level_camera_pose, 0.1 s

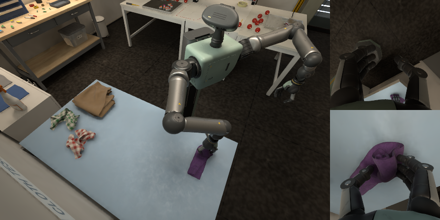R 271 992 410, -8 100 -3, 95 8 31, 52, tips 0 -35 144, 23 35 146, 0 35 147, -23 35 146. L 830 830 731, 0 100 0, 27 0 -96, 43, tips 0 31 145, 23 -30 146, 0 -30 147, -23 -30 147. Base. Camera 1824, 0 80 60, 100 0 0
R568748352492600497595508531052t500500500i500500500m500500500r500500500 L708707433500600500527500404043t500500500i500500500m500500500r500500500 B500500500

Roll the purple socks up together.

R567748352492600497595508531052i500499500r500499500 L708707433500600500527500404044m500500499r500500499
